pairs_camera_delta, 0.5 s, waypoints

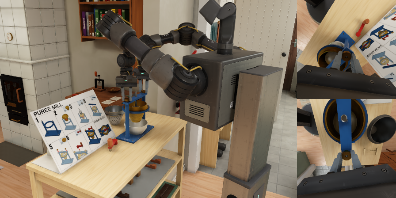R -29 -52 1537, -1 95 31, -95 -11 29, 27. L -116 -2 1384, -1 95 31, -100 0 -2, 27. Base. Camera 680, 1 -95 -32

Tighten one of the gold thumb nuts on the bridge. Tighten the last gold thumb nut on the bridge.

R: position x=+2 y=-1 z=+1 rotation rx=-0.1 ry=+35.6 rz=+12.0 grip=-9 | L: position x=+1 y=-1 z=-1 rotation rx=-0.4 ry=+35.0 rz=+11.6 grip=-9 | base forward=+0 left=+0 turn_left=+0.0
